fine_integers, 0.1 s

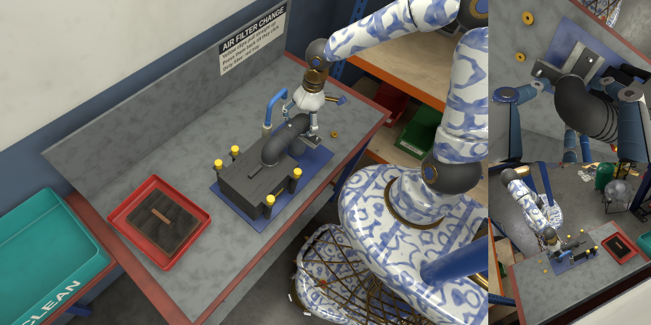R 445 -5 988, -2 2 -100, -1 100 2, 71, tips 0 -43 146, 38 22 146, -37 22 146. Base. Camera 161 575 1725, 36 -39 -85, -73 -69 1
44550,-526,98833,115,-31245,-384,7112,0,-4322,14626,3840,2235,14638,-3713,2175,14634,0,0,0

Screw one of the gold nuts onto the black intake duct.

44557,-522,99410,114,-31245,-384,7181,0,-4355,14629,3915,2300,14615,-3755,2204,14634,-2,19,2
